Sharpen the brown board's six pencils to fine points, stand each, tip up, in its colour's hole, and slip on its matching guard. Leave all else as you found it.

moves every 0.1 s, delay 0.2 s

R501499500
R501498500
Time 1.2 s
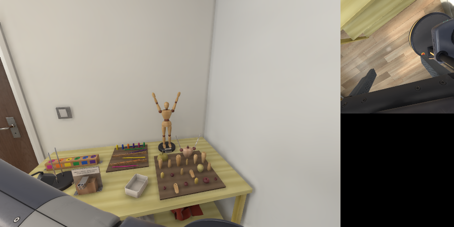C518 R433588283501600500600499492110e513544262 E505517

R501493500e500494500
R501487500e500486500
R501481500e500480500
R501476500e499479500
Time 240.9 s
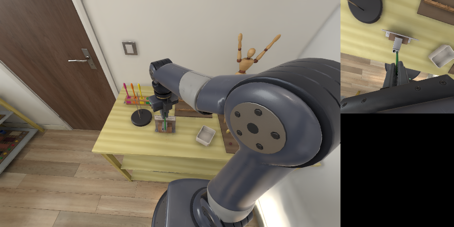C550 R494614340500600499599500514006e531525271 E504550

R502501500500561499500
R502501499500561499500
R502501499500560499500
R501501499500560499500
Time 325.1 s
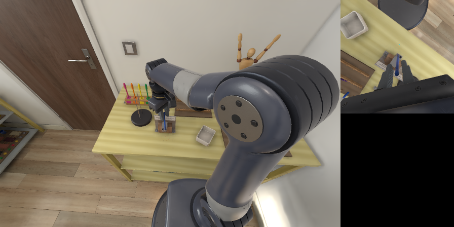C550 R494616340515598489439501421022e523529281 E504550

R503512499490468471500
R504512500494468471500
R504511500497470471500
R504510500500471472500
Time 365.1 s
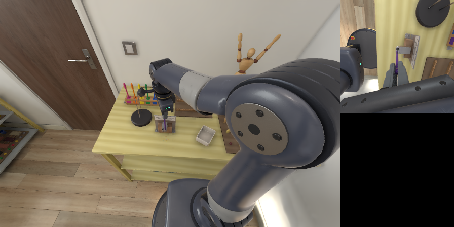C550 R494614340501600500493500600006e531525271 E504550

R501502500500561500500
R501502499500560499500
R501502500500561499500
R501502500500561500500
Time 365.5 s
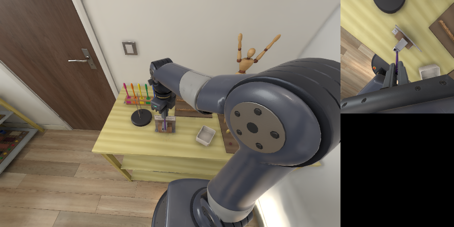C550 R494614340501600499580500560006e531525271 E504550

R501502500500560500500
R501502500500561499500
R501502500500560499500
R501502500500560499500
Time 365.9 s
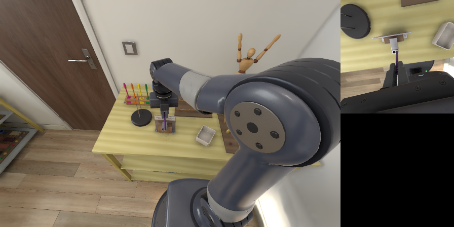C550 R494614340500600499596499473006e531525272 E504550

R502502500500561499500
R502502500500562499500
R502502499500562499500
R501502499500560499500
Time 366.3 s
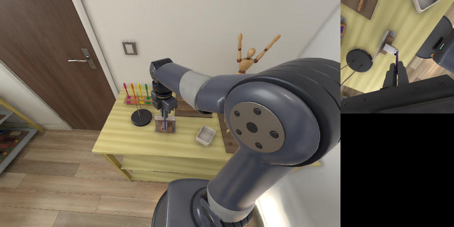C550 R494614341500600499549499413006e531525271 E504550

R501502499500559500500
R501502500500561500500
R501502500500560500500
R501502500500541500500
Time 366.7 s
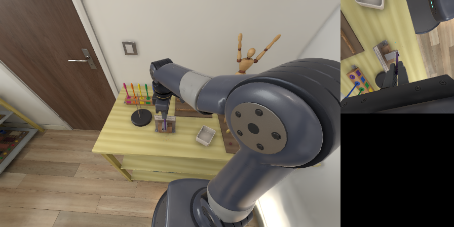C550 R494614340500600500453500412006e531525271 E504550

R501502500500516500500
R501502500500504500500
hold
R501500500500500500500
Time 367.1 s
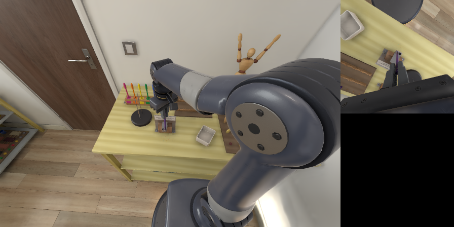C550 R494614341500600500425500434006e531525271 E504550

hold
hold
hold
hold
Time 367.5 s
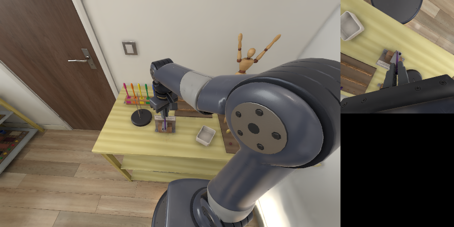C550 R494614341500600499424500434006e531525271 E504550

R501500500500500500510
R501500500500500500508
hold
hold
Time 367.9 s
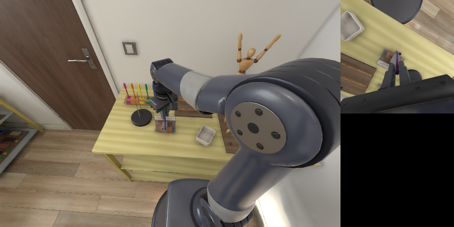C550 R494614341500600499424499434016e531525271 E504550

R500499499500489500500
R500499499500466500500
R501500499501448500500
R501500499501441500500
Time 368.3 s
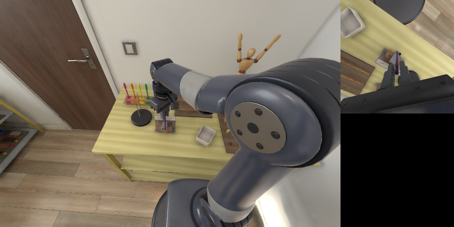C550 R494614340500600499442499419014e531525271 E504550

R501499499500440500500
R501499499500439500500
R501500500500441500500
R501500500500441500500
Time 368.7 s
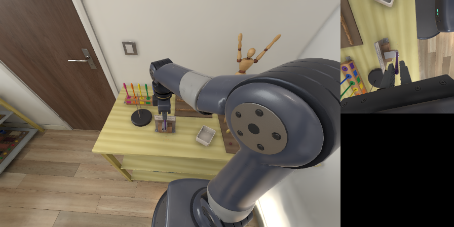C550 R494614340500600500538499407014e531525271 E504550

R501500500499441500500
R501499499499440501500
R501499499500441501500
R501499499501441500500
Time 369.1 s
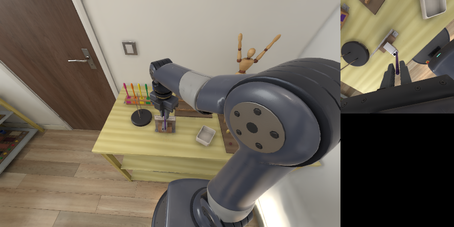C550 R494614340501600498592499462014e531525271 E504550

R500500500500441500500
R500500500500440500500
R501500500500441500500
R501499499500440500500
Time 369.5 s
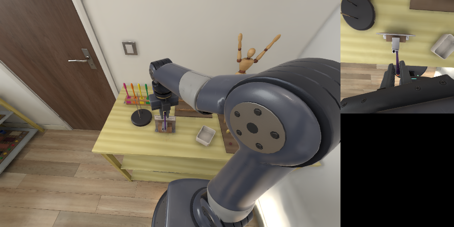C550 R494614340501600499582500558014e531525271 E504550

R501499500500441500500
R501499500500441501500
R501499500500440501500
R501500500500441500500
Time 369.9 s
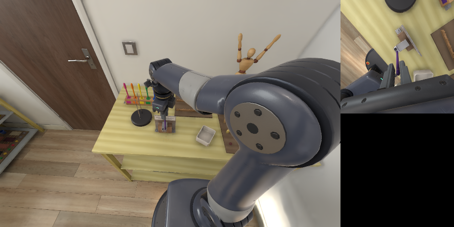C550 R494614340501600499517501599014e531525271 E504550

R501500499500441500500
R501499499500441500500
R501499500500441500500
R500500500500439501500
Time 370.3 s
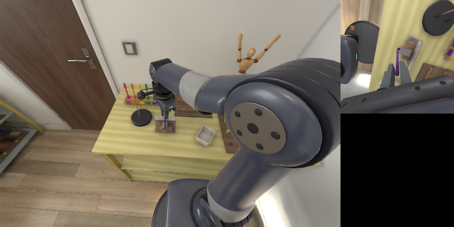C550 R495614340501600499434501575014e531525271 E504550

R500500500500439501500
R501499500501441500500
R501499499501451500486
R501499499500475500500
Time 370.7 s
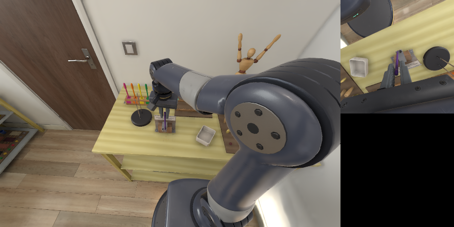C550 R494614340501600500400501494014e531525271 E504550

hold
R501500500
R501501500500512500500
R501501500500535500500
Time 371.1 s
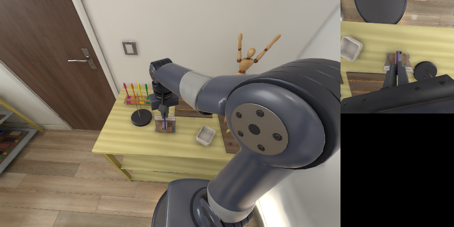C550 R494614340501600500403501475006e531525271 E504550

R501501500500553500500
R501501500500559500500
R501501500500561499500
R502501499500561499500
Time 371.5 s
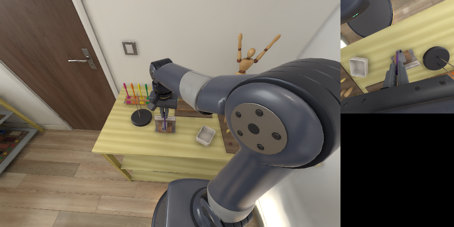C550 R494614340500600500407500538006e531525271 E504550

R502501499500560499500
R502502499500561499500
R501501499499561499500
R501501499499560500500
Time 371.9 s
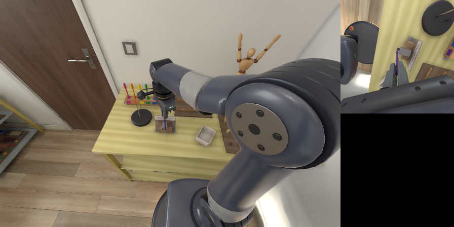C550 R494614340501600500473500596006e531525271 E504550

R501501499500561500500
R501502499500560500500
R501501500499561500500
R501501500499560500500
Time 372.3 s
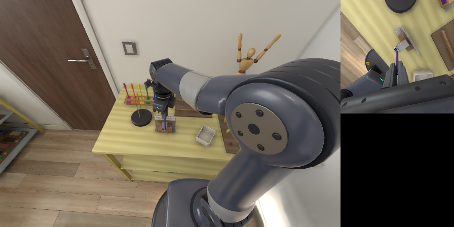C550 R494614340501600500559500581006e531525271 E504550

R501502499500561499500
R501502499500561499500
R501502500500561500500
R501502500499560500500
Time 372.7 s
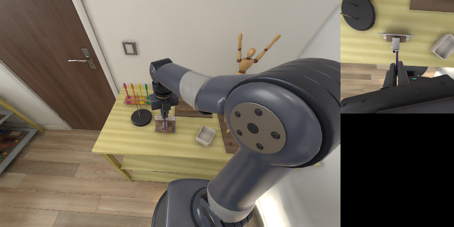C550 R494614340501600499600499504006e531525271 E504550

R501502500500559499500
R501502499500560499500
R501502499500560500500
R502502499500561500500
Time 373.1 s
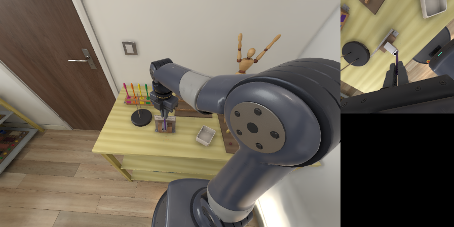C550 R494614340500600499566499425006e531525271 E504550

R501502499499560499500
R501502499499561499500
R501502499499561500500
R502502499500560500500
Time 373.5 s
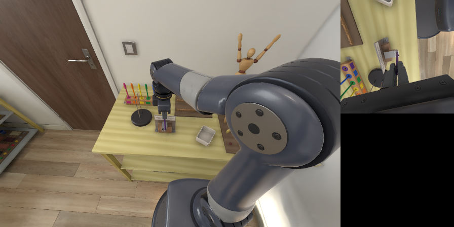C550 R494614340500600500482500402006e531525271 E504550

R501502499499550499500
R501502499499525499500
R501502499500507500500
R501501499500501500500
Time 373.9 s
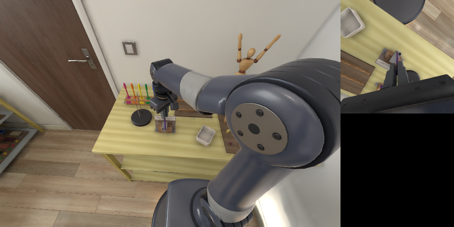C550 R494614340500600500425500434006e531525271 E504550

hold
hold
R501501499500500500510
R501501499500500500508
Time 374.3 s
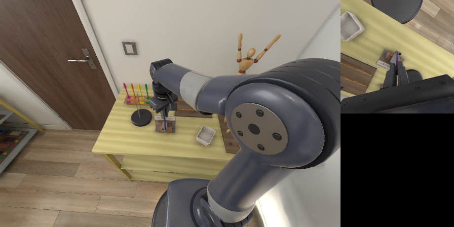C550 R494614340500600500424500435007e531525271 E504550

R501501500
hold
R501499500500492500500
R501498499500470500500
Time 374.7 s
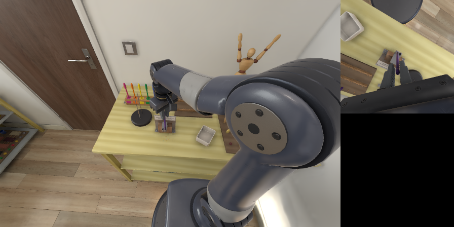C550 R494615340500600500424500435014e531525271 E504550

R501498499500450500500
R501499499500442500500
R500499500500440500500
R500499500500441500500
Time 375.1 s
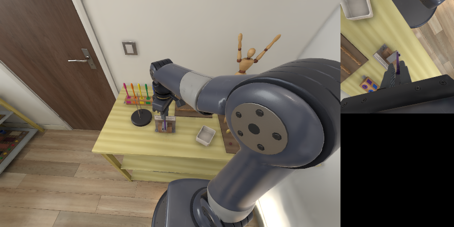C550 R494614340500600500478500402014e531525271 E504550

R501500500500441501500
R501500499500441501500
R501499499500439500500
R501499500500440500500
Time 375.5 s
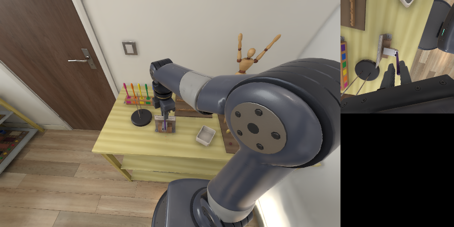C550 R494614340500600499562499422014e531525271 E504550

R501500500500440500500
R501500500500440500500
R501499499500441500500
R501499500500440500500
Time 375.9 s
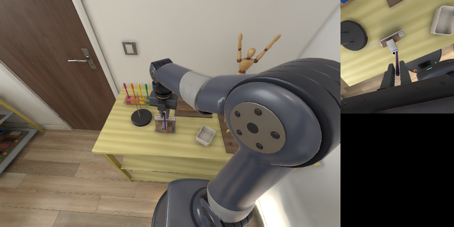C550 R494614340501600499600499500014e531525271 E504550

R501499500500441500500
R501500500500441500500
R501500499500440501500
R500499499500441501500
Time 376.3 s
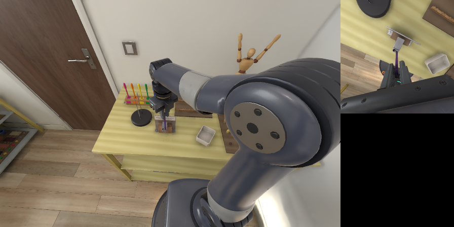C550 R495614340501600499562500579014e531525271 E504550

R501499500500440500500
R501500500500440500500
R501500500500440500500
R501499500500440500500
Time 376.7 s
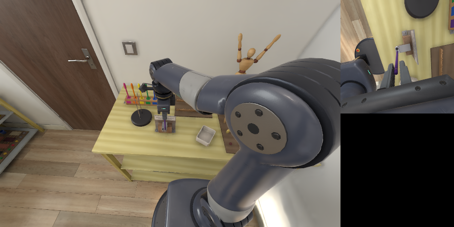C550 R494614340501600499478501597014e531525271 E504550

R500499499500439500500
R500499499500440501500
R501499500500441501500
R501500500500440500500
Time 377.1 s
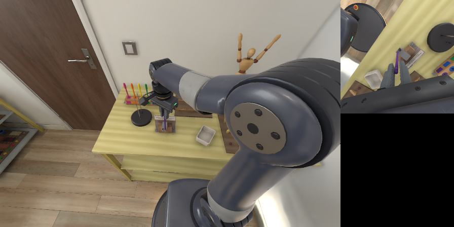C550 R494614340501600499410501543014e531525271 E504550

R501500500501447500486
R501499500500470501500
R501499499
R501500499500499500500
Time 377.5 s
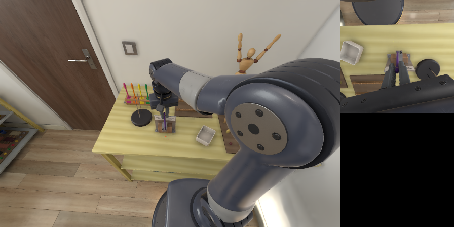C550 R494614340500600500404500474007e531525271 E504550

R501500499500508500500
R501501500500530500500
R501501500500550499500
R501501499500559499500
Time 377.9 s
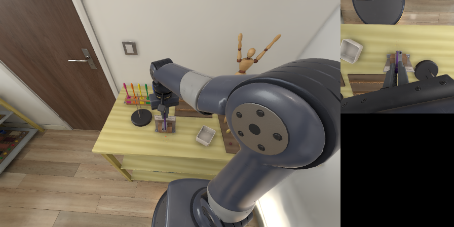C550 R494614340500600500400500492006e531525271 E504550

R501501499500561499500
R502501499500560500500
R502501500500560500500
R501501500499560499500
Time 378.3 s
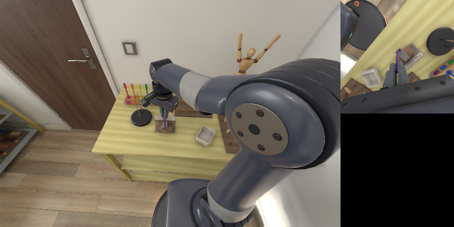C550 R494614340500600500439500579006e531525271 E504550

R501501499499560499500
R501501499500560499500
R501501499500560500500
R501501499499560500500
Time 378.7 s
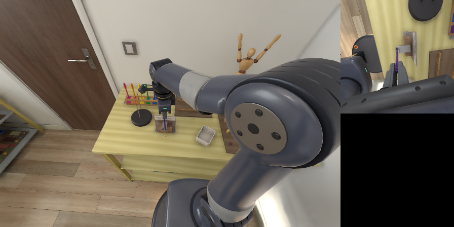C550 R494614340501600500525500597006e531525271 E504550

R501501500499559500500
R501501500499560500500
R501501499500559500500
R501501499500561499500
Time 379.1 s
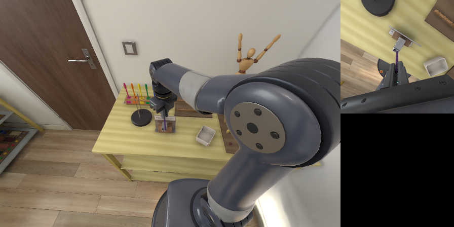C550 R494614340501600499591500542006e531525271 E504550

R501501500500561499500
R501501500500559500500
R502501500500559500500
R501501500500560499500
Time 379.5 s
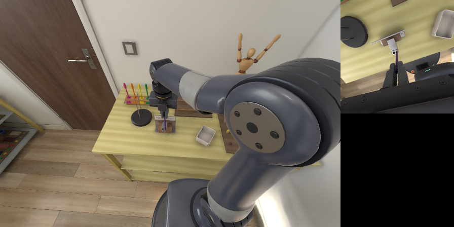C550 R494614340500600499589500454006e531525271 E504550

R501501499500559499500
R501501499500559499500
R502501499500559500500
R502501500499560500500
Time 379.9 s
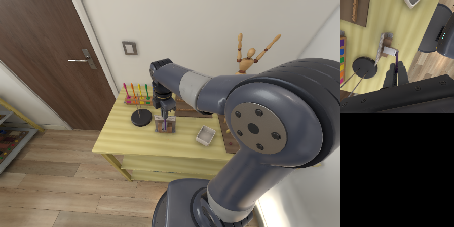C550 R494614340500600500530500405006e531525271 E504550

R502502500499560500500
R501502499499561499500
R501502499500553499500
R501501499500529500500
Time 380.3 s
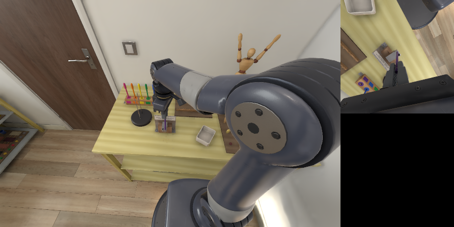C550 R494614340500600499443500418006e531525271 E504550

hold
R501501499500501500500
hold
hold
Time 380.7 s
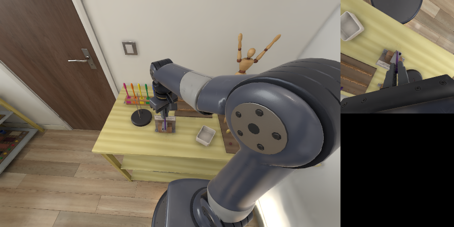C550 R494614340500600500424500435006e531525271 E504550

R501501499500499500510
R501501499500499500508
hold
R501500500
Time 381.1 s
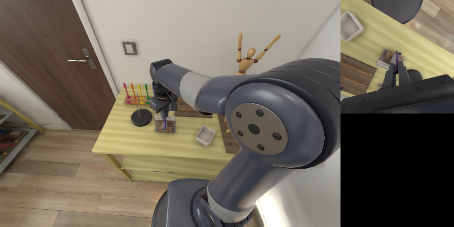C550 R494614340500600500424500435014e531525271 E504550

R501500500500497500500
R501499500500478500500
R501498499500455500500
R501498499500442500500
R501499500500440500500
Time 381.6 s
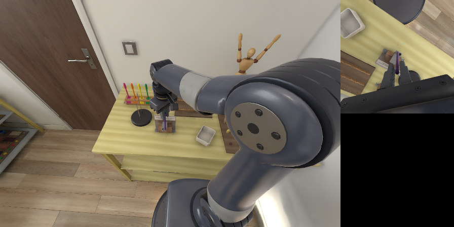C550 R494614340500600500450500413014e531525271 E504550

R501499500500440500500
R501499499500441501500
R500499499500441501500
R500500500500440500500
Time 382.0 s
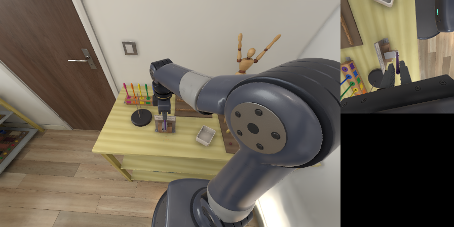C550 R494614340500600499537499407014e531525271 E504550

R501500500500440500500
R501499500500441500500
R501499500500441500500
R501500499500440500500
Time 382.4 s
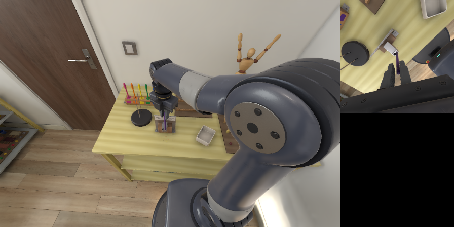C550 R494614340501600499592499461014e531525271 E504550

R501500499500439500500
R501499500500441501500
R501499500500440501500
R501499500500441500500
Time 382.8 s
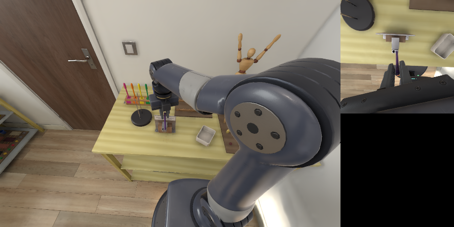C550 R494614340501600499588499548014e531525271 E504550

R500499500500440500500
R500500500500440500500
R501500499500441500500
R501499499500440500500
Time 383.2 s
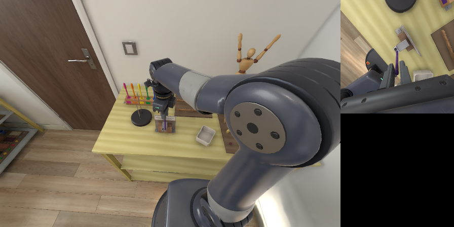C550 R494614340501600499517501599014e531525271 E504550

R501499500500440501500
R501499500500440501500
R501500500501441500500
R501500499501440500500
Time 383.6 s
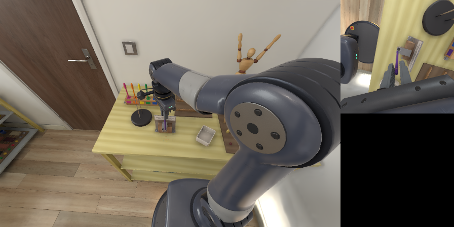C550 R494614340501600499426501567014e531525271 E504550

R501499499500440500500
R501499500500443500486
R501500500500464501500
R501500499500486501500
